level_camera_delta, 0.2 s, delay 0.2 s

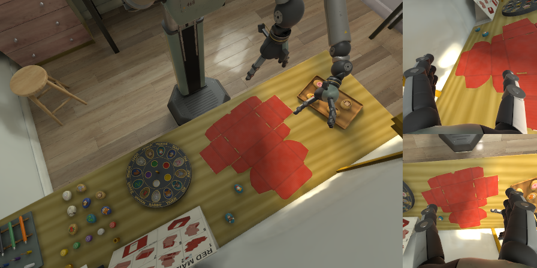R 221 634 492, 0 100 0, 87 0 50, 126, tips 0 -75 145, 23 74 147, 0 74 147, -23 74 147. L 456 801 360, -49 34 -80, -63 49 60, 126, tips 0 76 145, 23 -74 147, 0 -74 147, -23 -74 147. Base. Camera 976, -3 94 34, 100 4 0

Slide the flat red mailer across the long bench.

R490590458500490499500 L499548499500500501500 B500500500
